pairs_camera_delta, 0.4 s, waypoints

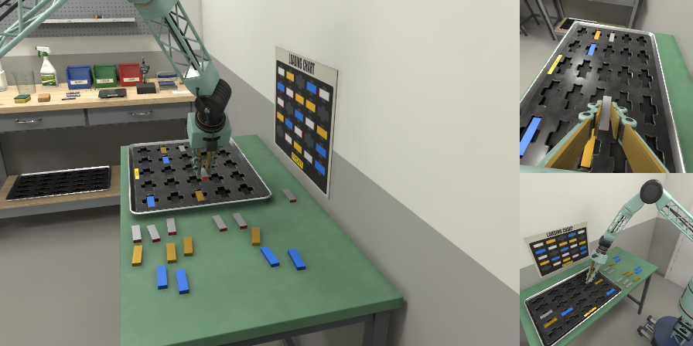R -191 -20 1497, -19 56 81, 95 -11 29, 21. Base. Camera 651, 0 -92 -39

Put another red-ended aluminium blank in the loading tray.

position x=-14 y=-60 z=+143 rotation rx=+1.0 ry=+1.4 rz=+0.0 grip=-11 | base forward=+0 left=+0 turn_left=+0.0
